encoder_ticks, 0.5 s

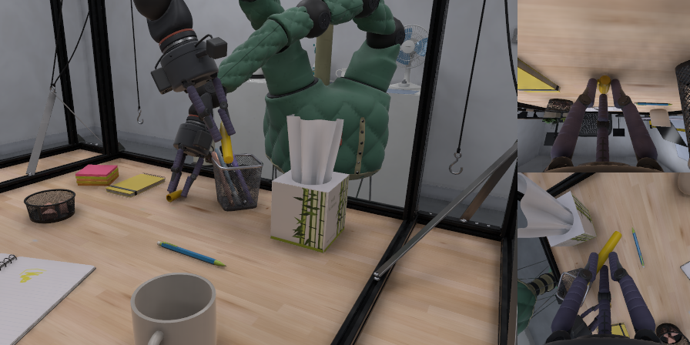R joints 33 32 4 80 15 51 79, 584 -447 197, 31 37 -88, 82 -57 5, 20. L joints -65 77 38 31 134 -27 -94, 370 -512 22, 40 -39 -83, 31 91 -28, 26. Torso joints 204. Camera 1249 -557 348, -92 25 -31, 25 97 2
2426,2415,2097,2954,2221,2624,2948,20,1311,2925,2475,2397,3577,1740,977,26,204

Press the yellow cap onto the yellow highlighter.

2426,2415,2097,2955,2221,2624,2948,0,1303,2881,2486,2426,3582,1735,978,0,204
